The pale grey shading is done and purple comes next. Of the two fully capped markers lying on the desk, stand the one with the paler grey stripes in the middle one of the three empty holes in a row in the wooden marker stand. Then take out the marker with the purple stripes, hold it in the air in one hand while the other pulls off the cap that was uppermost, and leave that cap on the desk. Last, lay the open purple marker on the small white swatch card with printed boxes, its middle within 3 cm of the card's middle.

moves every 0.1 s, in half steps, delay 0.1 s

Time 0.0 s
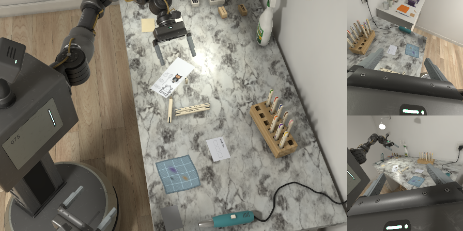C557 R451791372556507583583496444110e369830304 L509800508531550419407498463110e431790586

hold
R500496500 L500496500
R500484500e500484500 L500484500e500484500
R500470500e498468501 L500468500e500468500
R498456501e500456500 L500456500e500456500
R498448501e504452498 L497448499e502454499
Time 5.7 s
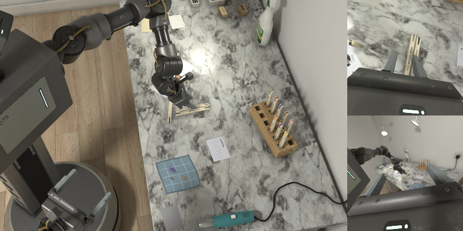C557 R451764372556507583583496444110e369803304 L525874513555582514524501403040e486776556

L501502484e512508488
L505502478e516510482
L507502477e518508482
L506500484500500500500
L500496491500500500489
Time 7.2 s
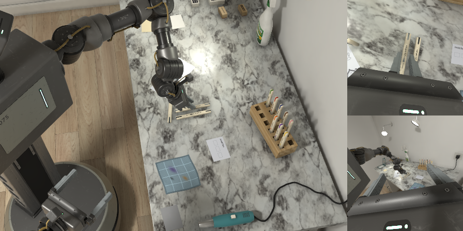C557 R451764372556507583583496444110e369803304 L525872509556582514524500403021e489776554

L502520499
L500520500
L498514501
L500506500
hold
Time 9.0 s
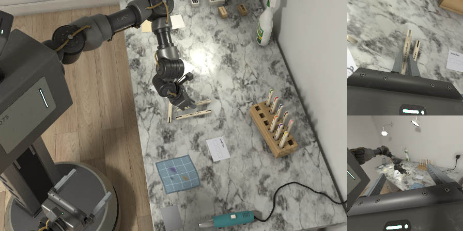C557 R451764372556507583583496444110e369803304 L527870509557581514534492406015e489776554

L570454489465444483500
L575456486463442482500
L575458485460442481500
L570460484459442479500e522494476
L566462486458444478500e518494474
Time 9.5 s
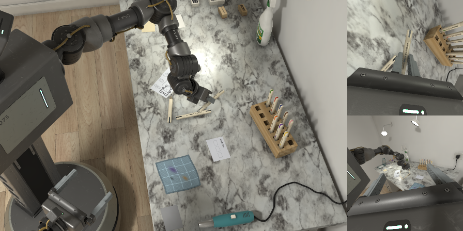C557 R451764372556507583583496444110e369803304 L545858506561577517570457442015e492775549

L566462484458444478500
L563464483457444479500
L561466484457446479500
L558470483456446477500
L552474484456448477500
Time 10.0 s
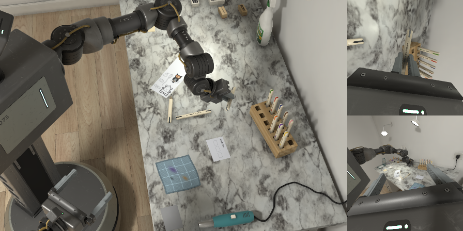C557 R451764372556507583583496444110e369803304 L561849502566573520574433498015e498774542

L549476481455448475500
L545480483455450475500
L543482484453450476500
L541484483453450476500
L539488484452452474500e511508477
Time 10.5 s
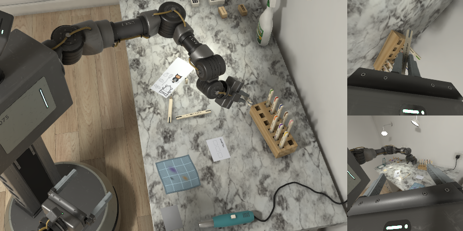C557 R451764372556507583583496444110e369803304 L576842497570567524541434563015e501777535

L536490483452454474500
L533494485451454472500
L528498484450454473500
L529502486452456474500
L530502488455460475500
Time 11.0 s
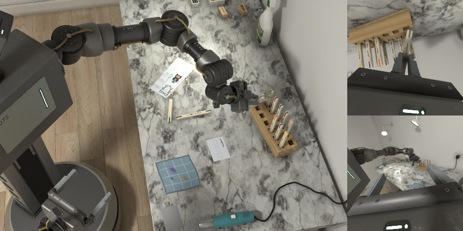C557 R451764372556507583583496444110e369803304 L585840493574561527497462593015e503781529

L528508493464468480500
L524512500475478485500
L520512504485488492500
L512508503493494494500
L505504502
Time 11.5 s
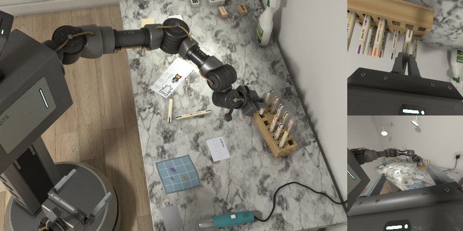C557 R451764372556507583583496444110e369803304 L592843491576558530464498593015e504786525

L500500500500500500500
hold
hold
L500504500
L500510500
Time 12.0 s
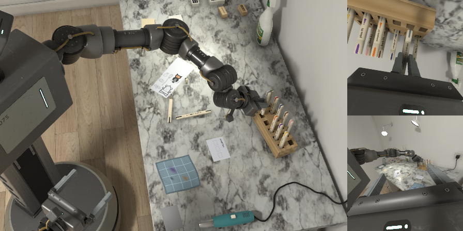C557 R451764372556507583583496444110e369803304 L593843492576557530464500593015e504786525

L500518500
L500524500e502502495
L500534500
L500540500
L498546501
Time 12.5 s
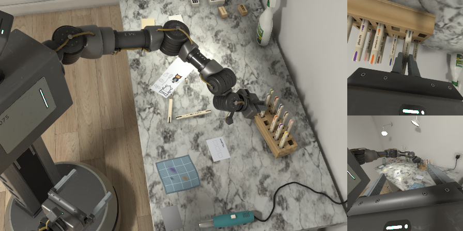C557 R451764372556507583583496444110e369803304 L593849491576557530463500593015e504787523

L500540500
L500528500
L500516500
hold
hold
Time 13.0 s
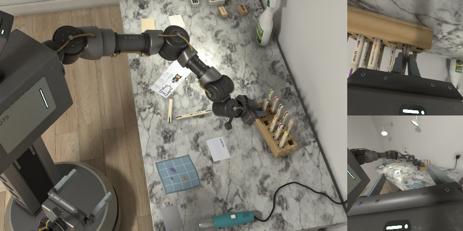C557 R451764372556507583583496444110e369803304 L593858492576557530463499593015e503791521

hold
L500500500499500498511
hold
L498500501500500500500
hold
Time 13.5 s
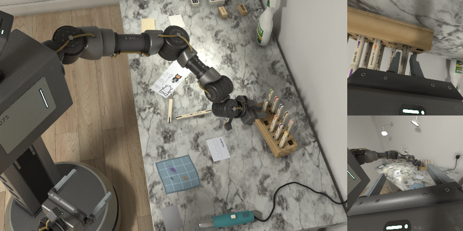C557 R451764372556507583583496444110e369803304 L593858491577557530464500593026e503792521

L495498498
L491498495
L482498491
L474498483499500503500
L481500469498500505500
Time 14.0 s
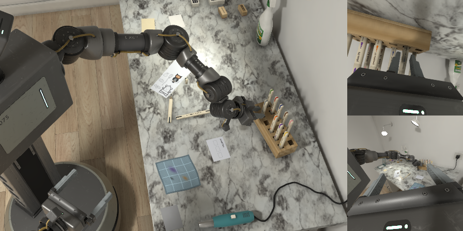C557 R451764372556507583583496444110e369803304 L591858491577557530464500593026e503792522

L497502453495500509500e512504459
L512504437495500513500
L523504427494500516500
L528506423492500517500
L527504425492500517500
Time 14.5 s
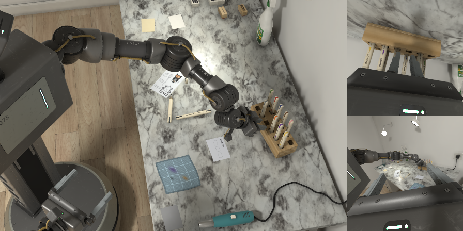C557 R451764372556507583583496444110e369803304 L592859475570567527464500593026e506793510

L521502437493500514500
L515502453496500511500
L508502474498500505500
L504500489499500503500
hold
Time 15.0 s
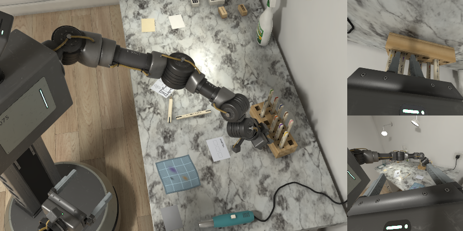C557 R451764372556507583583496444110e369803304 L597860462562574524464500593026e508792490

hold
hold
L506500504
L514498507
L522498509
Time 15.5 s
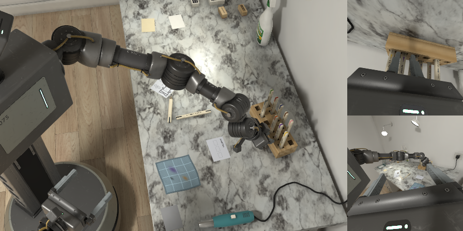C557 R451764372556507583583496444110e369803304 L598860463562574524464500593026e508792489

L527500511
L525498510
L519498507
hold
L503500501499500498500
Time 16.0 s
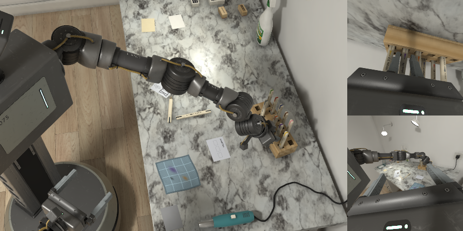C557 R451764372556507583583496444110e369803304 L603860465562575524464500593026e508790483

hold
L501500502500500500474
hold
hold
hold
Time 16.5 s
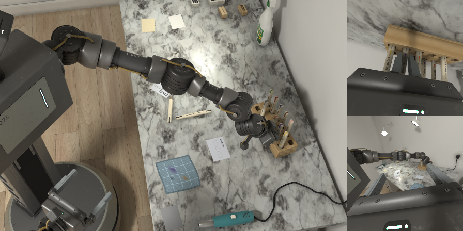C557 R451764372556507583583496444110e369803304 L604860465562574524464500593016e508790482

hold
hold
L498490501
L498480501
L500462500e508476512
R500500500 L500448500
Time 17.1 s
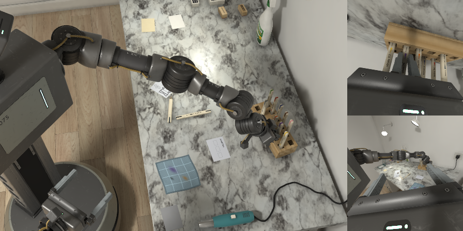C557 R451764372556507583583496444110e369803304 L604857465562574524464500593015e508790484

R508506503496500500500 L496440497
R517512508489502501490 L488440494
R531520514482502500500 L477446489501506502500
R543530517475502499481 L465454477504516503500
R551536520471502498500 L453466462504532505500
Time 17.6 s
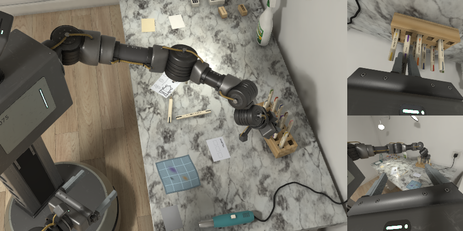C557 R456767374557515581582491444094e372800304 L600842463563574522467500594015e510783491

R554536521469504499492 L444480451507546506500
R554538521467504500500 L439490447509554509500
R555538518467504500492 L438492443510560511500e497490541
R555536518469504499500 L439494441509562509500e497488537
R553536519469504499493 L436494440509562509500
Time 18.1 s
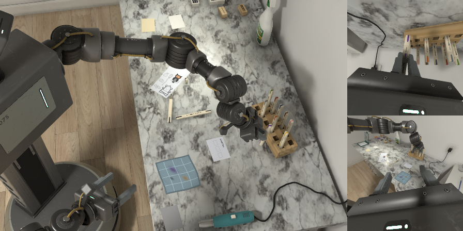C557 R471777379559537572581474447075e387791307 L585837450563577499512492599015e510781504

R553538519471502498500 L434494440510562511500
R553538519475502499495 L434494440510562511500
R550540521479502501500 L434494440508562507500
R549540523483500501495 L434492440508564503500
R549538523485500501500 L435494442505562496500
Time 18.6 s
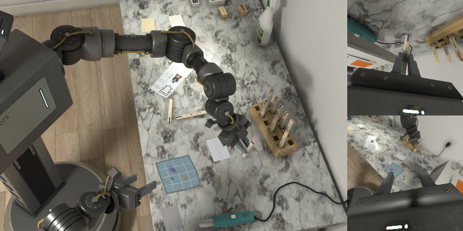C557 R485788385559553561580463454058e400784314 L568835434550583473564486576015e510779509

R551538523486500502494 L435496442499560489500
R548538522486500502500 L438496443495558485500e492508526
R549538523485500501495 L437496441493560481500e492508526
R549538523485500501500 L435496442495560480500
R548538522485498501495 L436496444495558480500
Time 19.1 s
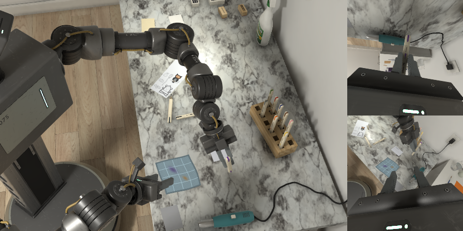C557 R499799391558562553581458460047e411782323 L550834419538576448592475531015e508781514

R550538521485498501500 L435498442492558479500
R548538522485500501494 L434498445492558479500
R545538521486500502500 L436496449493556481500
R543534520487500502500 L440496453494552483500
R533524513489500501500 L454498464496540486500
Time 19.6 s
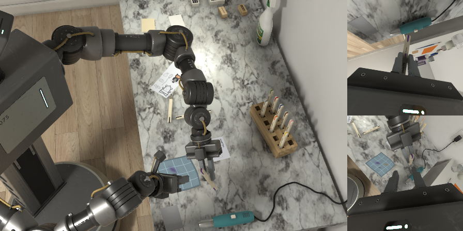C557 R512809397556569545583454467036e421778335 L533833404518568429589458483015e507785515

R520516508493500499500 L471500476498526492500
R508506503 L486500489498512496500
R501502502
L498498501
hold
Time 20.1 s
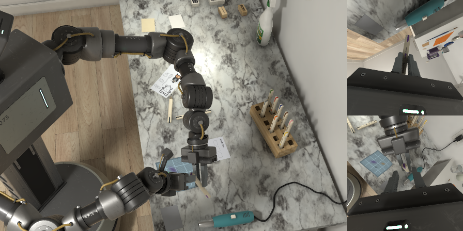C557 R516812399556571542583453469036e425777341 L528833400510565425583453470015e507786513

R500500500500500500496
R504504503
R507508506
R511514510
R515520513500500500496
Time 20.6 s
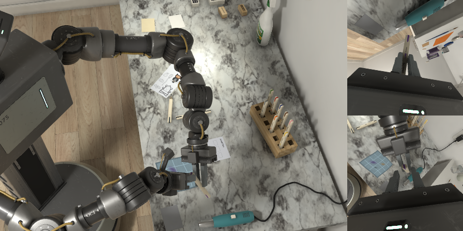C557 R517813399556571542583453470032e425777342 L528832400510565425583453470015e507786513

R518524514
R518522514
R513516509
R508510507
hold
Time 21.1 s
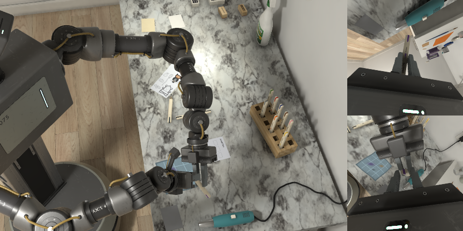C557 R521819403556571542583453470028e428778347 L528833400510565425583453470015e507786513

R500502500
R499500498498500501472
hold
hold
hold
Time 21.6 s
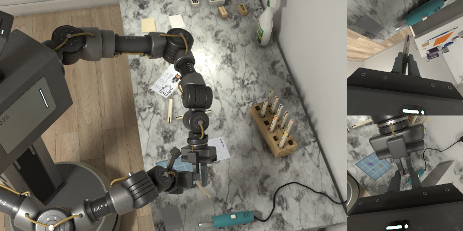C557 R521819403556572542583453470017e428778348 L528833400510565425583453470015e507786513

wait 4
R498498501
R498494501 L499502498
R495490503 L502504499
R493486503502500499500
R493484503 L502508499
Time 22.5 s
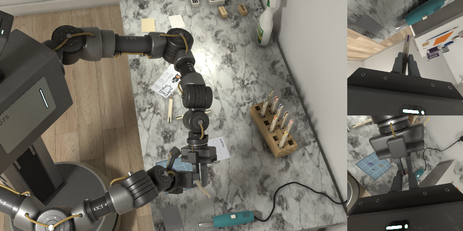C557 R521819403556572541583453470016e428778348 L527832400509565425583453470015e507786513

R492488502 L501504497
R492484502 L502504499
R490482502 L504504498
R489478505 L504506498
R489476505e499496498 L504508498
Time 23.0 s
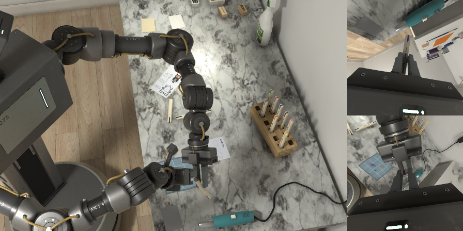C557 R519815404556571542583453470016e427776346 L528834400510566425583453470015e507787512

R490480502 L504506498
R493486503 L502504499
hold
R498498501
hold
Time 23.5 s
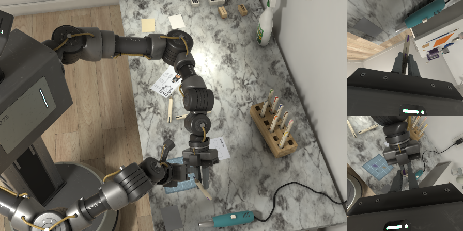C557 R517810405556571542583453470016e427775345 L529836400510565425583453470015e507788512

hold
R496498491 L504500509501502497500
R491500482501502502500 L509500520504502494500
R488504470503506505500 L520502533507504486500
R486512462505510506500 L532504545513508476500
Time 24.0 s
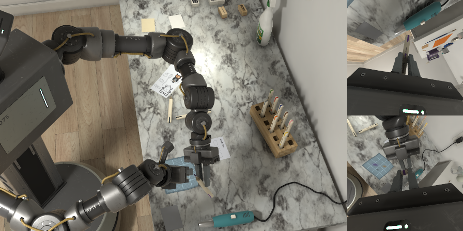C557 R516810403556572542583453469016e427775344 L530836402510566426582452469015e507787513

R487532473510516511500 L550510549520514462500
R492554488512524516500 L562516550526520452500e503472512
R498570505514532520500 L568522554532522447500
R501582517517536523500 L568524559536522445500
R502588523517536521500 L555530565539522446500
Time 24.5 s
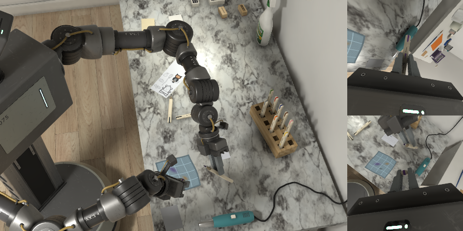C557 R514823399554575538579470447016e424782342 L546840416528574439550434444015e507781518

R501594521516534519500 L545534572541524447500
R500594520512528516500 L532538578544524453500
R501596517510524513500e496558537 L523544582547524454500
R501598517510524511500 L509550584548526457500
R501600517510522511500 L496554586551524463500
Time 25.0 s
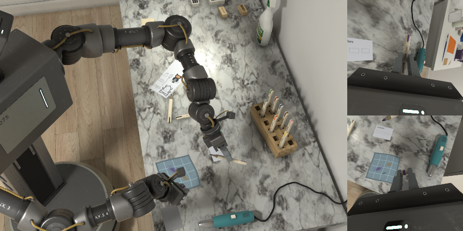C557 R514849404551579533564490424016e424797352 L556850437552576460505451413015e506781523

R501594515507520510500 L487556586550522465500
R499584512506516508500 L481556582549522468500e487510524
R499568507504510505500 L483552568542518476500
R500550504504506503500 L489542547531512481500
R500534500 L494532525519508489500
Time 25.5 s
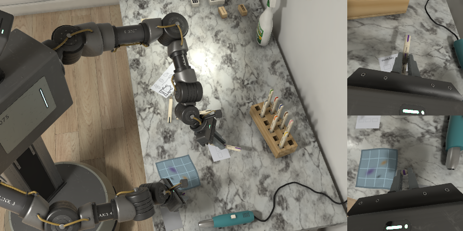C557 R514871407550581531553500415016e423807361 L552865457567572480479493403015e502783530

R500520500 L497520508509504496500
R500510500 L500508500
R500506500
hold
hold
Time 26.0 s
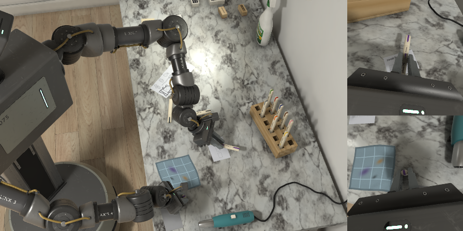C557 R515876407550581531552500415016e423809364 L552869459569570483476500403015e502786530

hold
R500500500500500500521
hold
hold
hold
hold
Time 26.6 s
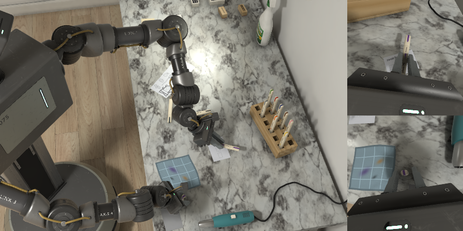C557 R515876407550581531552500415037e423809364 L552869459569570483476500403015e502786530

hold
R496492497
R494482496 L499502498
R487468491500500500505 L499508498
R481450487 L498518501
R474434482500500500524 L498524501
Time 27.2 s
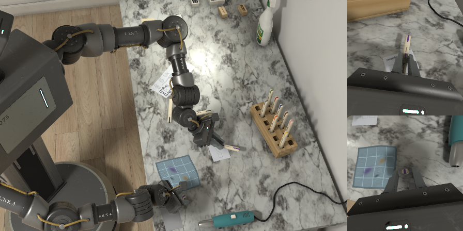C557 R513872407550581531552500415037e422809361 L552869459569570483476500403015e502786530

R467422478e486492451 L498524501
R466424479500498500515 L500520500499500498500
R472442482 L500514500
R484464490 L497510499
R494484496 L499506498
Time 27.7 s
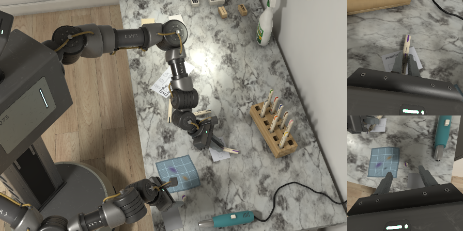C557 R505854402550581531553500415070e418806349 L552875459570570483476500403015e501789528

L500504500
hold
hold
hold
L500500500501500502519
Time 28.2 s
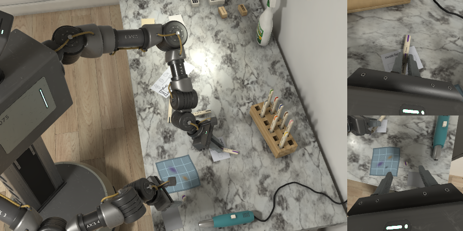C557 R505852401550581531553500415070e418805348 L552876459570569483476500403015e501790528

hold
hold
hold
hold
hold
L497496499
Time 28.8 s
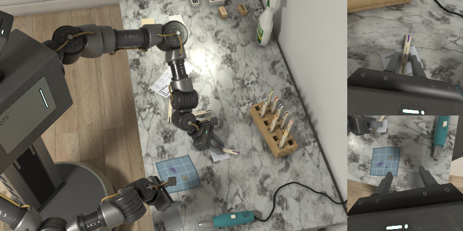C557 R505852401550581531553500415070e418805348 L552876459569570483476500403034e501790528

L496490500
L492478502
L486466504
L478452506501500502514
L470442507501500506500
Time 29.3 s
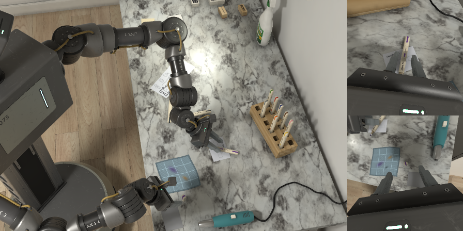C557 R505852401550581531553500415070e418805348 L550870460569570483476500403034e501788530

L466436507502500510527
L464434508503500512500e507460506
L469444508502500510508e508462498
L477460507503500507500e506474495
L488480503
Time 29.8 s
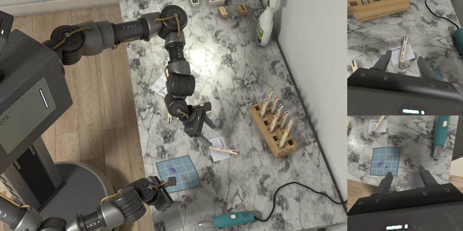C557 R505852401550581531553500415070e418806348 L541855462563576484475500403070e502778534

L496492502
L500500500501498502500
L500500500
hold
hold
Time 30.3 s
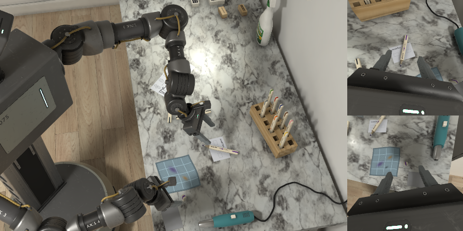C557 R505852401550581531553500415070e418805348 L540853462562577485476500403070e502777533

hold
hold
hold
hold
hold
